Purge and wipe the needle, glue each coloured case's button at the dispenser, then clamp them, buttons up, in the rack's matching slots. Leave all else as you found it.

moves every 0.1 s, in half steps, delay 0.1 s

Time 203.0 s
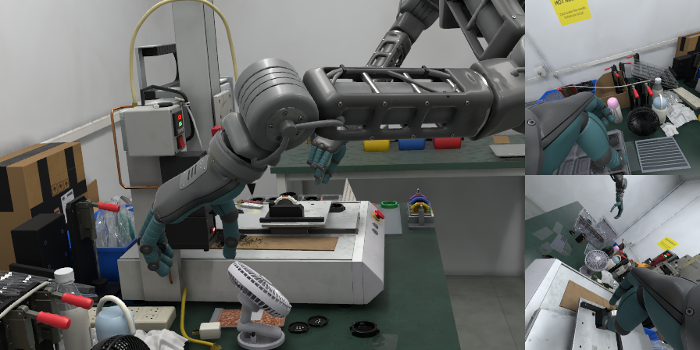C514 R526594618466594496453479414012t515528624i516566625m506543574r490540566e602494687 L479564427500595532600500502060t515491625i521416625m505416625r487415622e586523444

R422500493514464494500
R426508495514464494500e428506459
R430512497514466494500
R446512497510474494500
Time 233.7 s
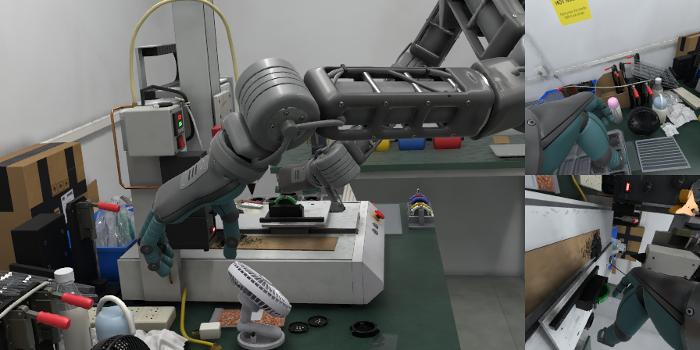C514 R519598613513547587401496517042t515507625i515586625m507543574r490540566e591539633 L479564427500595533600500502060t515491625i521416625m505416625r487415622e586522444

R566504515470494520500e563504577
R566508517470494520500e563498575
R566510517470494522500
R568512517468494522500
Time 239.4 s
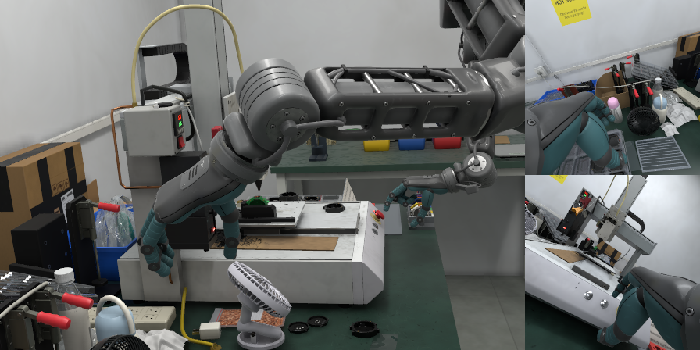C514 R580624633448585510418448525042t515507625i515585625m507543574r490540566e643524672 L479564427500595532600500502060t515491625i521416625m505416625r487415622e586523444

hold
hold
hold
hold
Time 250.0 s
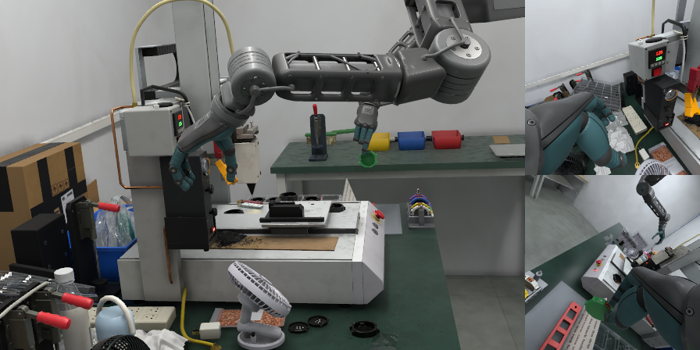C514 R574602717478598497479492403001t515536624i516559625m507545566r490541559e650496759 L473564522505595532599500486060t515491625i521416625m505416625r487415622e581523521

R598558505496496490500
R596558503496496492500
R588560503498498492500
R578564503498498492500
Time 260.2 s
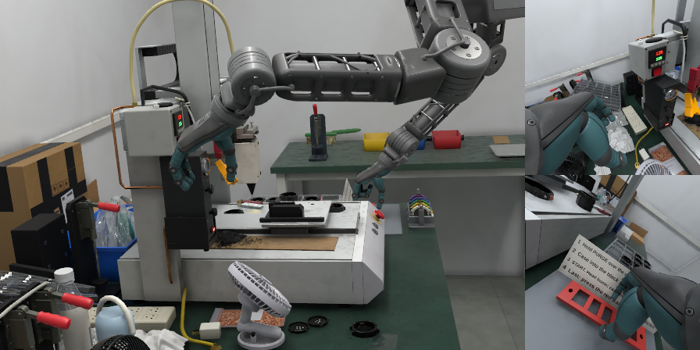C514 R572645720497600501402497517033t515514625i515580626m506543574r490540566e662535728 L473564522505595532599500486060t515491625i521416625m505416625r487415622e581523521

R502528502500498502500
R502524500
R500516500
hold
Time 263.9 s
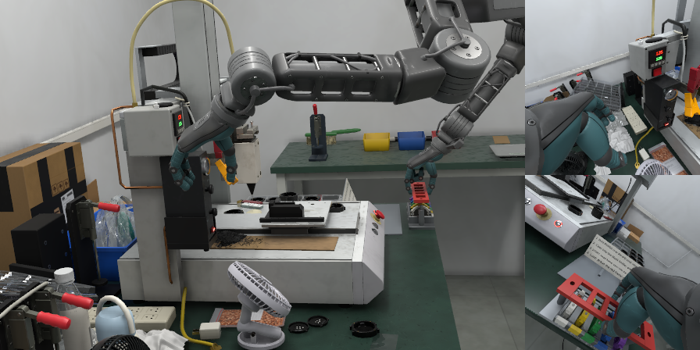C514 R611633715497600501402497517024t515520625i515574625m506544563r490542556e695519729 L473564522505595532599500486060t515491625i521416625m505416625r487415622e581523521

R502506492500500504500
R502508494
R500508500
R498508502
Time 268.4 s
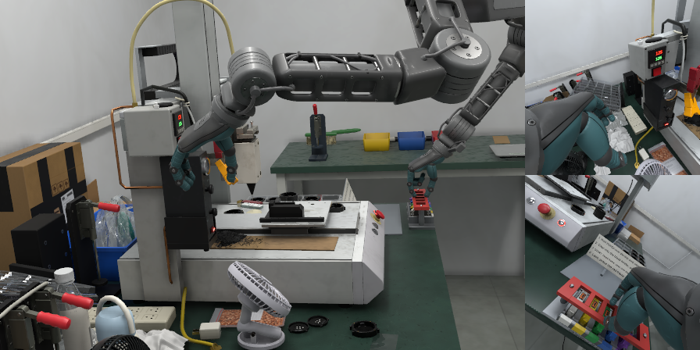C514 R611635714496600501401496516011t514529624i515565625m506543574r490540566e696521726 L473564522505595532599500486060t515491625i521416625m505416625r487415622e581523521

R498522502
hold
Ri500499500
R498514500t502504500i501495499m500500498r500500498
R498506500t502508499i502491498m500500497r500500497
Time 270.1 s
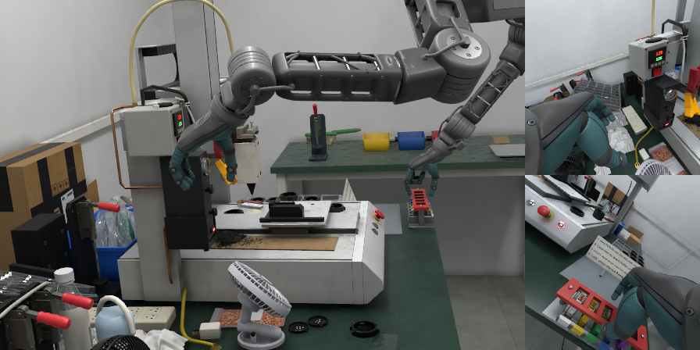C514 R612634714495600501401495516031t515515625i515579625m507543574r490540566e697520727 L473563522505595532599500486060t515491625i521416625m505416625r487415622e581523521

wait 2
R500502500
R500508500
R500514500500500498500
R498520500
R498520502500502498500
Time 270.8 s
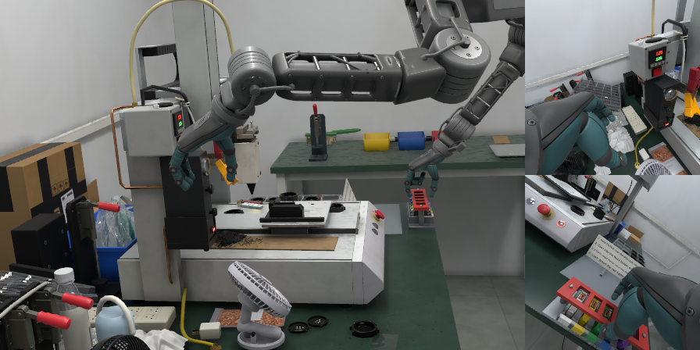C514 R612636714496600501401496516031t515515625i515579625m507543574r490540566e696522726 L473564522505595532599500486060t515491625i521416625m505416625r487415622e581523521

R500516500
R500508500
hold
hold
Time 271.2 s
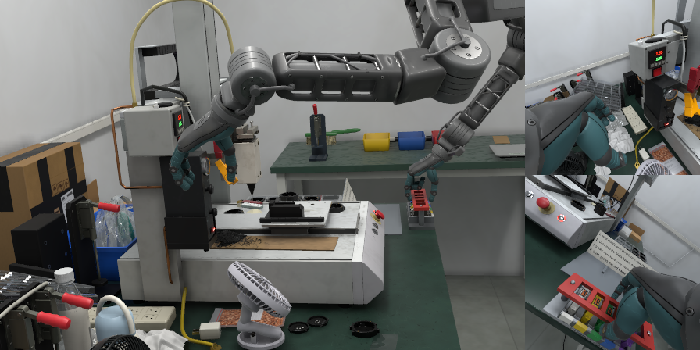C514 R611638714496600501402496517031t515515625i515579625m507543574r490540566e695523725 L473564522505595532599500486060t515491625i521416625m505416625r487415622e581523521

hold
Rt500507500i500495500
hold
Rt500507500
Rt500501500i500499500
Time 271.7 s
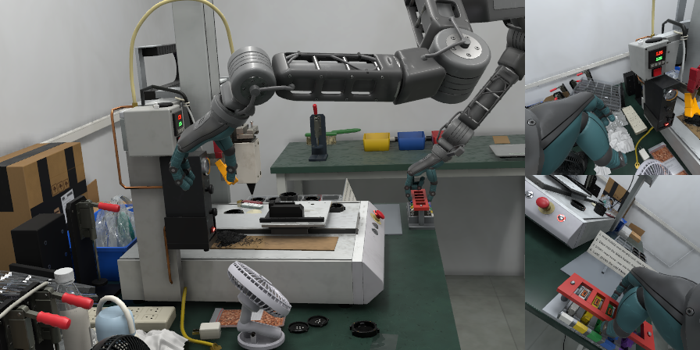C514 R611638714496600501402496517025t515520625i515576625m507543574r490540566e695523725 L473564522505595532599500486060t515491625i521416625m505416625r487415622e581523521

Rt501506499i501494500m500500499r500500499
Rt501512497i501488498m500500497r500500497
Rt501515496i501485497
Rt501514497m500500497r500500497
Rt501515497i502485497m500500497r500500497
R502498500m500500497
R502496500m500500497r500500497
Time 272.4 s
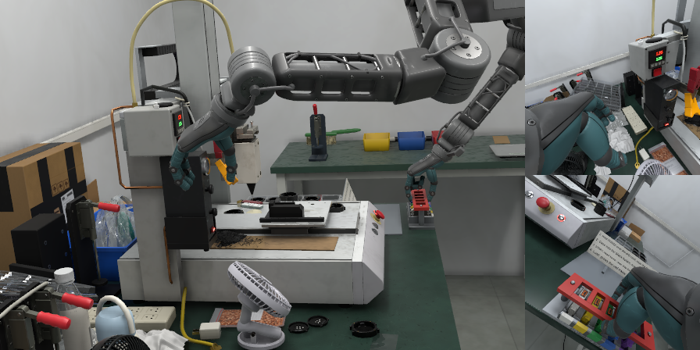C514 R611638714496600501402496517023t515521624i515575625m507543569r490540561e695523724 L473563522505595532599500486060t515491625i521416625m505416625r487415622e581523521

hold
Rm500500497r500501497
hold
Ri501485497m500500497r500501498
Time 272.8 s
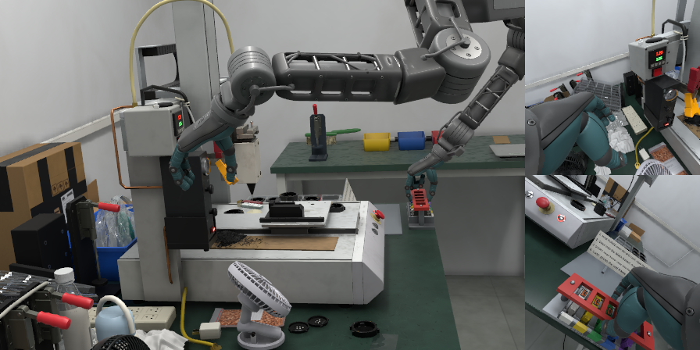C514 R611638714496600501402496517023t515521624i516575625m507543566r490541558e695523725 L473563522505595532599500486060t515491625i521416625m505416625r487415622e581523521

hold
Rm500501498r500501499
R500500500
hold
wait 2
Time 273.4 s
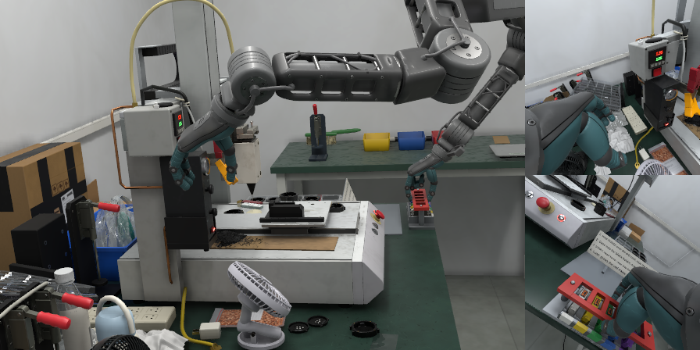C514 R611638714496600501402496517025t515520624i515576625m507544563r490543556e695523724 L473564522505595532599500486060t515491625i521416625m505416625r487415622e581523521

Rt501510498i501490498r500501500
Rt500502500i500498500r500501500
Rt500498500i500502500r500499500
Rt500496500i500503500r500499500
Rt500492500i500506500m500500501r500499501
Rt500487500i500512500m500499505r500499505
Rt500490500i500508500m500500506r500498506
Rm500500506r500498506
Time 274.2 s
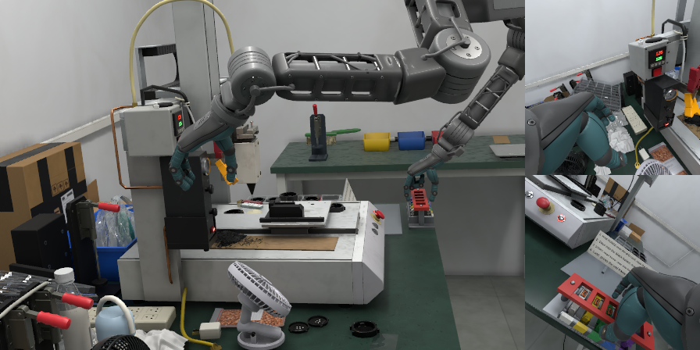C514 R611638714496600501402496517042t515509624i515587625m507544567r490541560e695523725 L473564522505595532599500486060t515491625i521416625m505416625r487415622e581523521

Rm500500506r500500505
Rm500499505
R500496500
R502480500r500500501
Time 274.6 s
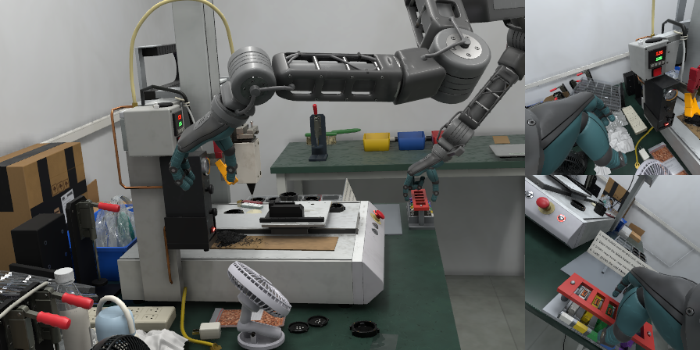C514 R611638714496600501402496517043t515507624i515587625m507543573r490541565e695523725 L473564522505595532599500486060t515491625i521416625m505416625r487415622e581523521

R502462502500500502500
R502442506500500506500
R504428510502500514500
R506418514504500522500e556454485
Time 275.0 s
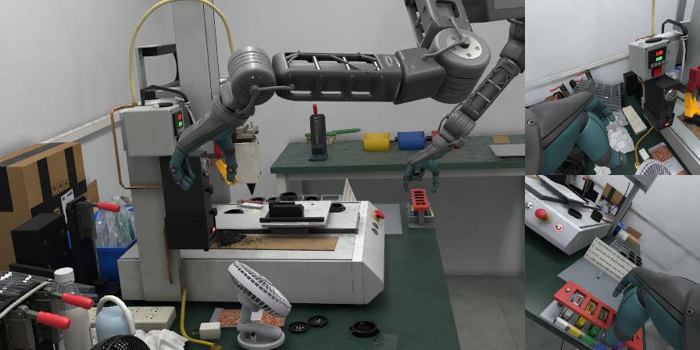C514 R611627716492600502402492517043t515507624i515587625m507543574r490540566e700516728 L473564522505595532599500486060t515491625i521416625m505416625r487415622e581523521

R508414518504500530500e570458457
R506426518504500528500
R510446514504500520500e549478451
R504470508502500512500
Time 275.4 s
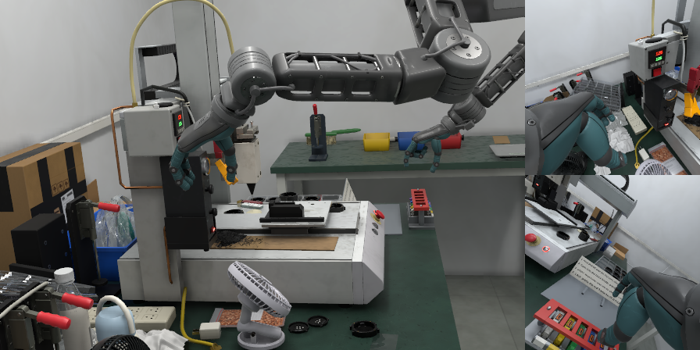C514 R612612719475597504405474516043t515507624i515587625m507543574r490540566e712509719 L473564522505595532599500486060t515491625i521416625m505416625r487415622e581523521

R500486506
hold
hold
hold
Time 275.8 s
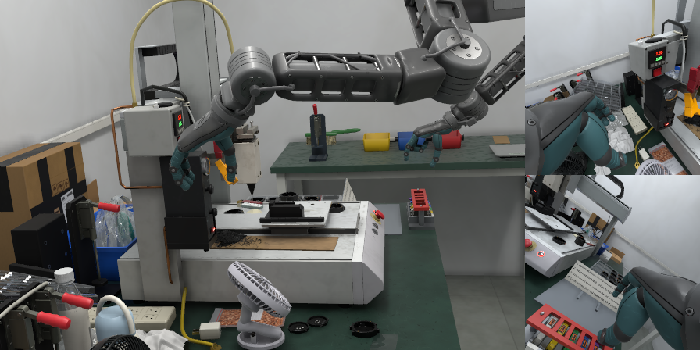C514 R612610719472596505405472516043t515507624i515587625m507543574r490540566e713508718 L473564522505595532599500486060t515491625i521416625m505416625r487415622e581523521

hold
hold
hold
hold
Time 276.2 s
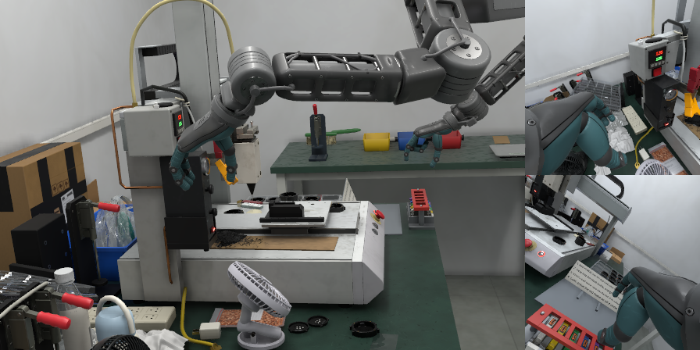C514 R612610719472596505405472516043t515507624i515587625m507543574r490540566e713508718 L473564522505595532599500486060t515491625i521416625m505416625r487415622e581523521

hold
hold
hold
hold
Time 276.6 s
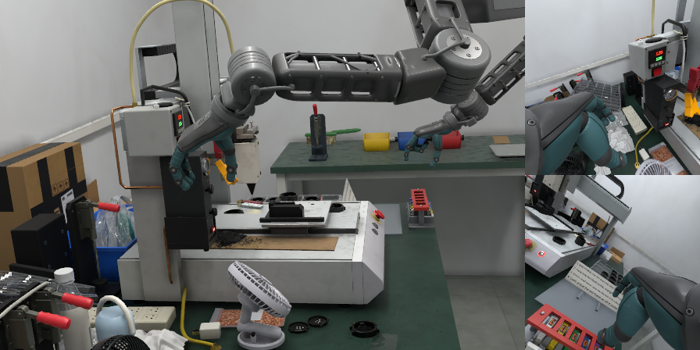C514 R612610719472596505405472516043t515507624i515587625m507543574r490540566e713508718 L473564522505595532599500486060t515491625i521416625m505416625r487415622e581523521

done
